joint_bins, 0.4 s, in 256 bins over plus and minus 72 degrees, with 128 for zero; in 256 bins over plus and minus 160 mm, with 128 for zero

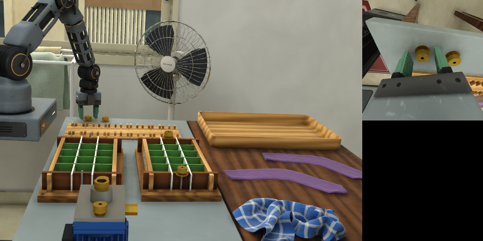R joints -55 39 117 0 24 -57, 286 321 24, 0 0 -100, 93 37 0, 50. Torso joints 502. Base. Camera 534 -1605 563, 8 96 -27, 100 -6 7

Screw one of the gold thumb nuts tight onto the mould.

128 130 127 128 127 128 55 128 128 128 128
